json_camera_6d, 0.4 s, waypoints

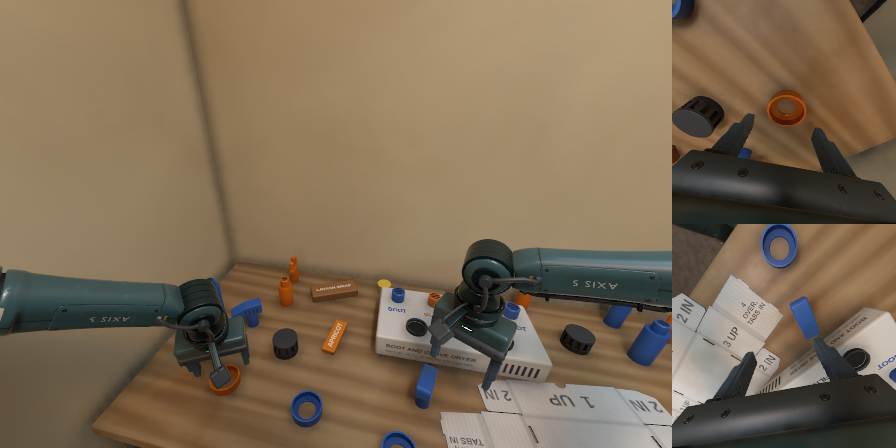R 216 243 503, 1 88 47, -73 -31 61, 80. L -226 276 576, -8 74 66, -95 13 -27, 80. Base. Head -12 27. Camera 562, 0 -89 -46
{"right": {"position": [0.216, 0.243, 0.503], "rotation": [-0.682, 0.349, -0.643, -0.731, -0.310, 0.608], "gripper": 0.080}, "left": {"position": [-0.226, 0.276, 0.576], "rotation": [0.288, 0.657, -0.697, -0.954, 0.134, -0.269], "gripper": 0.080}, "base": [0.000, 0.000, 0.000], "head": [-0.202, 0.477]}

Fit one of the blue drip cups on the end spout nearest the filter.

{"right": {"position": [0.135, 0.288, 0.461], "rotation": [-0.682, 0.342, -0.647, -0.731, -0.311, 0.607], "gripper": 0.080}, "left": {"position": [-0.226, 0.277, 0.576], "rotation": [0.288, 0.656, -0.697, -0.954, 0.133, -0.269], "gripper": 0.080}, "base": [0.000, 0.000, 0.000], "head": [-0.202, 0.477]}
